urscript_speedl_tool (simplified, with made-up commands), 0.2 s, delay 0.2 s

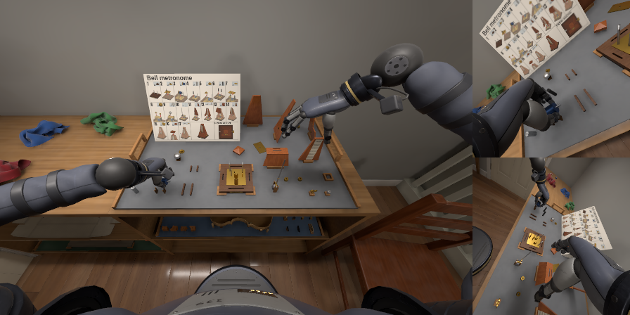R 200 324 349, 0 100 0, -97 0 25, 96, tips 15 -12 123, 21 106 124, 4 106 125, -13 107 122, -28 104 102. L -255 501 312, -1 100 0, 0 0 -100, 9, tips 15 -30 124, 15 -63 126, 6 -45 63, -10 -42 56, -22 -42 51. Base. Head 0 50. Camera 1410, 0 77 64, 100 0 0

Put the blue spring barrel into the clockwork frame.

right: speedl(in_tool([0.000, 0.000, 0.000, 0.00, 0.00, 0.00]), a=5)
right: rq_move(0)
right: set_thumb([0.000, 0.000, 0.000])
right: set_index([0.000, 0.000, 0.000])
right: set_middle([0.000, 0.000, 0.000])
right: set_ring([0.000, 0.000, 0.000])
right: set_little([0.000, 0.000, 0.000])
left: speedl(in_tool([0.203, -0.042, -0.065, 0.01, -0.03, 0.00]), a=5)
left: rq_move(255)
left: set_thumb([0.000, 0.000, 0.000])
left: set_index([0.000, 0.000, 0.000])
left: set_middle([0.000, 0.000, 0.000])
left: set_ring([0.000, 0.000, 0.000])
left: set_little([0.000, 0.000, 0.000])
set_base([0.000, 0.000, 0.00])
set_head([0.00, 0.00])
